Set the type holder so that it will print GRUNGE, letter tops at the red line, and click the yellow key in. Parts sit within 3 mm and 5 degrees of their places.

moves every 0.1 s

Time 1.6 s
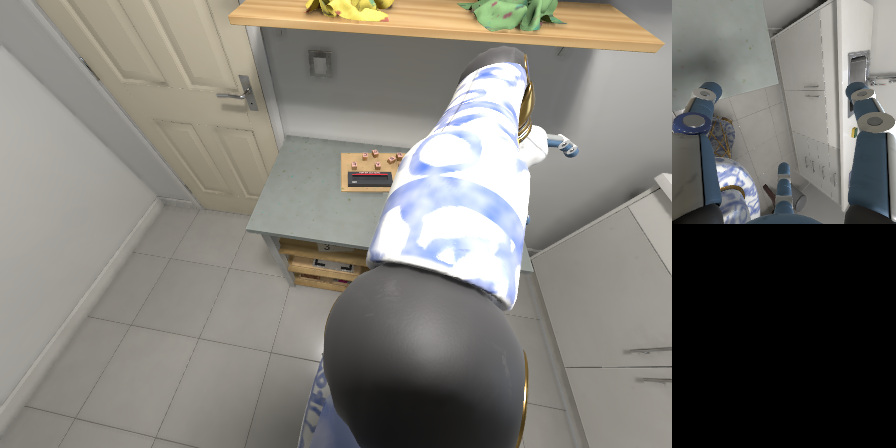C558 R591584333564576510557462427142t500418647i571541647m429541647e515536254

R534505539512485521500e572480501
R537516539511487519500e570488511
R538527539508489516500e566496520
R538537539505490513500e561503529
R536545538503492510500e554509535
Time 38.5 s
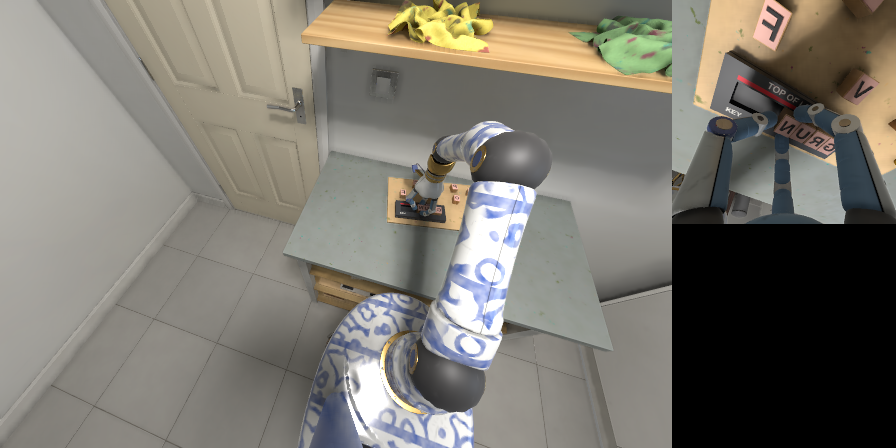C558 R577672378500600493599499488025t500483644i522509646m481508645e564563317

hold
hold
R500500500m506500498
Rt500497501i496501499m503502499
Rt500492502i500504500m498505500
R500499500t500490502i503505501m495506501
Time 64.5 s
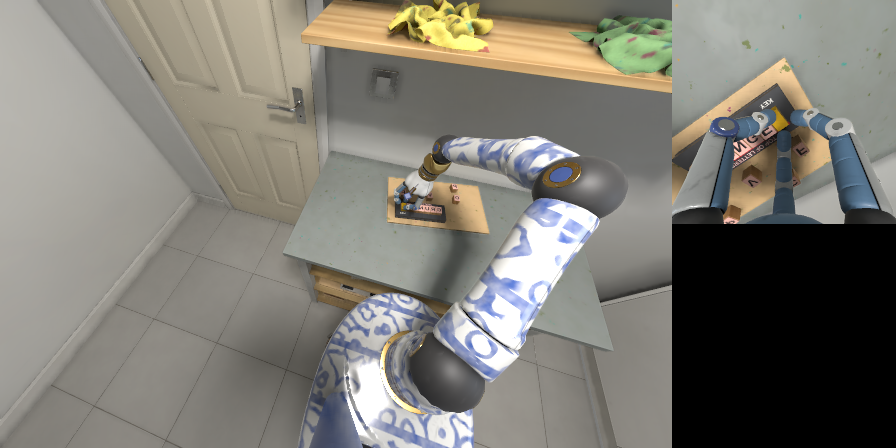C558 R562667381481598503467491594020t500481647i515508647m484509647e588566308

R501502499497500486500t500506500i495498500m505497500
R500501499497500487500t500506500i495498500m505497500
R500501500498500490500t500506500i495497500m505497500
R500501500499500494500t500506500i495497500m505497500
R500502500500500497500t500506500i495497500m505497500
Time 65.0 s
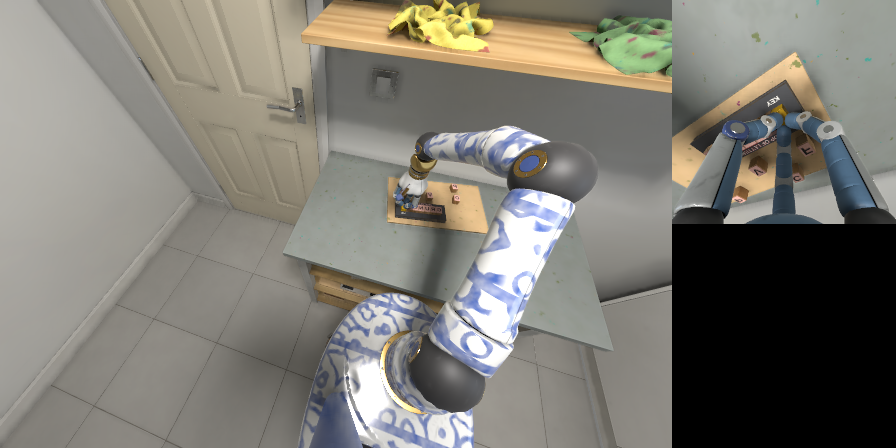C558 R562668380499600500467500594003t500491647i508505647m491505647e578563312

R500503500t500506499i495497499m505497499
R500503500t500504498i495497497m505497497
R500504500t500514492i483490488m517490488
R500505500t500522486i473484479m527485479
R500506500t500525483i470483474m530483474
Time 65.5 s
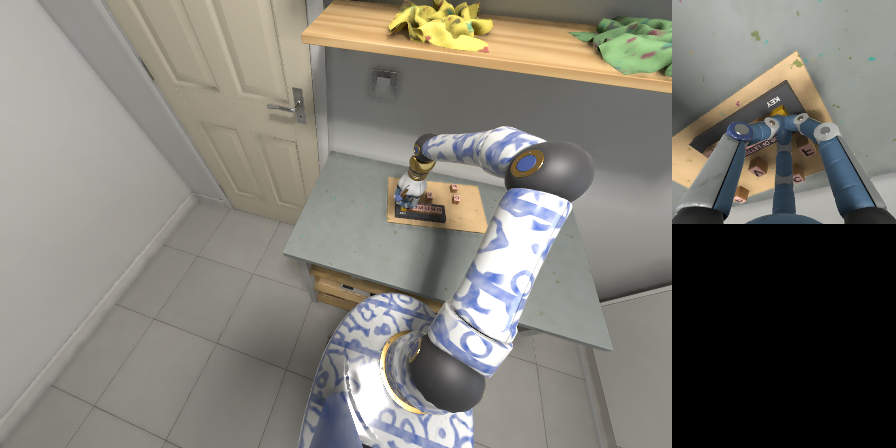C558 R562669381500600500467500594000t500495646i505504646m494503646e577564312

R500507500t500523484i471483475m529483475
hold
hold
R500504500
R500499499t500522485i472483476m528484476
R500489498501500500500t500510492i484490486m517490486
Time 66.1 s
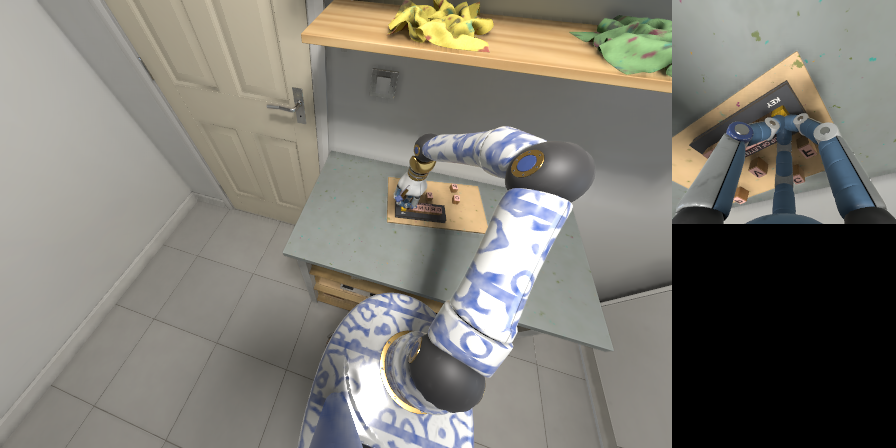C558 R562669380500600500467500594000t500495646i505504646m495503646e577563312

R499476496504500500500t500488499i508504498m492504498e501484485
R499466491509500499500t500469502i524513501m479512501e499471472
R499463487514500498500t500472502m474516502
R498466484516500498500t500479501i522513502m478513502
R497472484515500498500
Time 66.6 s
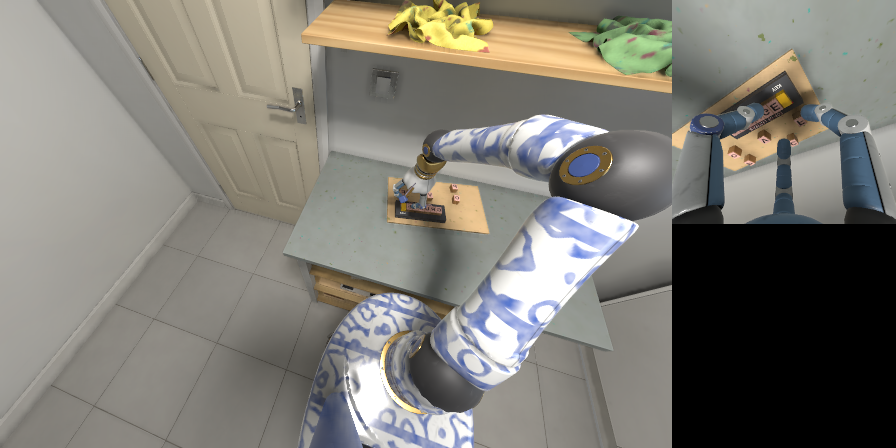C558 R562651375503597523466479592053t500464647i529517647m470517646e574547296

R499482489511500498500m495503500
R499491495506500499500
R500497499
hold
hold
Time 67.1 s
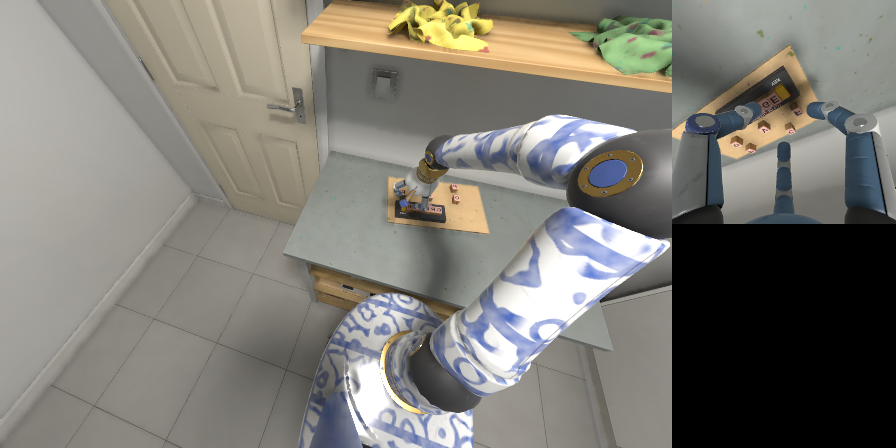C558 R561647373504595531466472590059t500463646i533519646m467519647e570541287

hold
hold
hold
hold
hold
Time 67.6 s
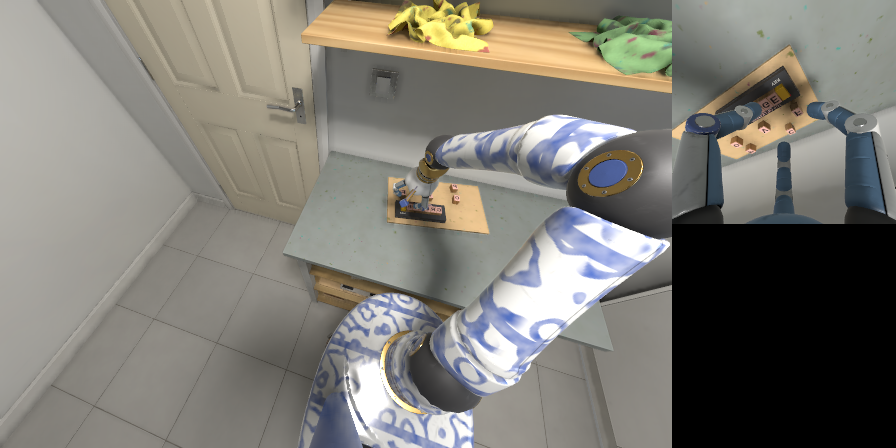C558 R561647373504595531466473590059t500463646i533519646m467519647e570541287

done
